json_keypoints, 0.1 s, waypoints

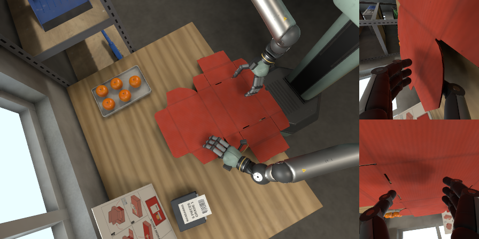R 476 -63 828, 59 5 -81, 2 100 8, 100, tips 0 -60 145, 23 58 147, 0 58 146, -23 58 146. L 764 115 840, 43 -82 -37, 0 41 -91, 25, tips 0 19 142, 23 -24 145, 0 -24 145, -23 -24 145. Base. Camera 860 210 1716, -4 -29 -96, -87 47 -11
{"right": {"points": [405.6, -68.8, 924.9, 475.3, -122.6, 823.6, 477.6, -2.8, 832.8], "thumb": [0.0, -59.6, 145.1], "index": [23.0, 57.5, 146.5], "middle": [0.0, 58.2, 146.3], "ring": [-23.0, 58.5, 146.5]}, "left": {"points": [712.6, 213.6, 884.5, 764.2, 124.2, 819.2, 764.4, 105.7, 860.2], "thumb": [0.0, 18.9, 141.9], "index": [23.0, -23.7, 145.3], "middle": [0.0, -23.7, 145.3], "ring": [-23.0, -23.7, 145.3]}, "base": [0.0, 0.0, 0.000]}

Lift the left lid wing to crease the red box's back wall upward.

{"right": {"points": [428.5, -63.7, 908.4, 510.8, -113.9, 815.3, 512.5, 4.6, 829.4], "thumb": [0.0, -59.4, 145.0], "index": [23.0, 57.8, 146.5], "middle": [0.0, 57.8, 146.5], "ring": [-23.0, 57.8, 146.5]}, "left": {"points": [711.7, 212.6, 886.3, 763.6, 128.9, 810.2, 763.7, 100.6, 870.5], "thumb": [0.0, 37.2, 146.3], "index": [23.0, -28.1, 146.5], "middle": [0.0, -28.2, 146.5], "ring": [-23.0, -28.2, 146.5]}, "base": [0.5, 0.0, 0.000]}
